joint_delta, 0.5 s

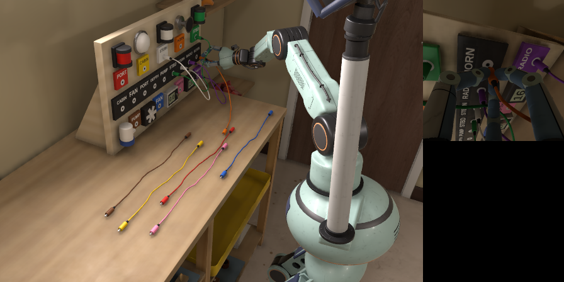R joints 49 59 63 107 53 71, 648 -489 168, 97 2 -24, -24 27 -93, 8, tips 0 -14 144, 9 5 144, -9 6 144. Torso joints 283. Base. Camera -104 1043 877, 34 -76 -56, -90 -44 4

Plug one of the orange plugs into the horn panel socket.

R485522450491477529510t500523486i472483476m528483476 B500500500
